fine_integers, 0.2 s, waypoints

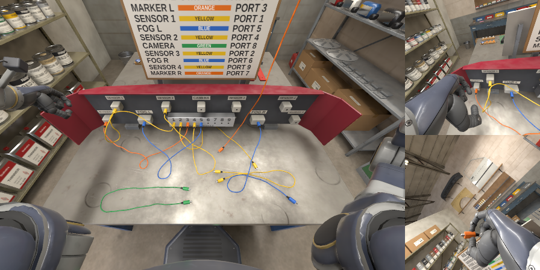R 495 -194 1491, 31 94 11, 91 -33 26, 2, tips 15 34 106, 24 56 108, 7 45 62, -10 43 55, -22 42 50. L 473 446 1104, 19 -32 -93, -87 -50 0, 15, tips 18 -26 106, 17 -69 107, 6 -44 74, -10 -41 66, -22 -40 59. Base. Head 0 52. Camera 108 0 1436, 61 0 -79, 0 -100 0
49451,-19377,149058,-12532,-11862,-17011,174,1471,3388,10646,2355,5614,10842,669,4510,6245,-978,4313,5543,-2192,4186,5044,47304,44576,110384,25193,-14556,4912,1521,1762,-2584,10604,1730,-6858,10749,629,-4352,7430,-992,-4059,6614,-2159,-3955,5928,0,0,0,-18,9079

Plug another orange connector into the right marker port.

48456,-26346,140709,-17202,-12030,-14844,0,1996,5288,9450,2299,3771,9431,671,4512,6279,-1019,4378,5549,-2131,4108,5086,47287,44599,110387,25245,-14402,4936,1516,1756,-2580,10604,1718,-6926,10756,643,-4379,7349,-1003,-4066,6551,-2117,-3958,5910,5,-3,0,-47,9073
